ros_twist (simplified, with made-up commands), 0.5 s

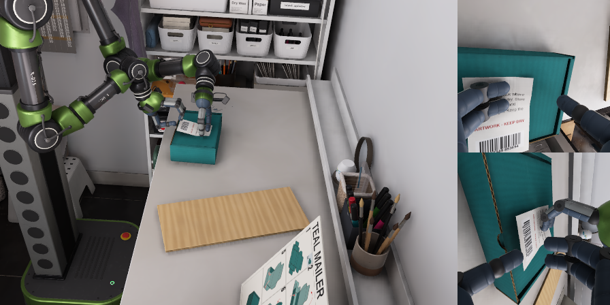R 442 -28 95, 83 -5 -56, 56 -4 83, 23, tips 0 -20 127, 12 20 131, -12 20 131. L 524 -66 81, 1 -36 -93, -6 -93 35, 55, tips 0 36 134, 12 -36 135, -12 -37 135. Base. Camera 609 -1318 923, 0 81 -59, 100 3 5

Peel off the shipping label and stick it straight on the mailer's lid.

right_twist: {linear: {x: -0.021, y: -0.146, z: 0.106}, angular: {x: -0.30, y: -0.22, z: 0.01}}
right_gripper: {position: 0.030}
right_thumb: {thumb_x: 0.000, thumb_y: -0.001, thumb_z: 0.002}
right_index: {index_x: 0.000, index_y: 0.000, index_z: 0.000}
right_middle: {middle_x: 0.000, middle_y: 0.000, middle_z: 0.000}
left_twist: {linear: {x: -0.042, y: 0.003, z: 0.007}, angular: {x: 0.00, y: 0.01, z: 0.01}}
left_gripper: {position: 0.070}
left_thumb: {thumb_x: 0.000, thumb_y: 0.000, thumb_z: 0.000}
left_index: {index_x: 0.000, index_y: 0.002, index_z: -0.002}
left_middle: {middle_x: 0.000, middle_y: 0.002, middle_z: 0.000}
cmd_vel: {linear: {x: 0.000, y: 0.000}, angular: {z: 0.000}}
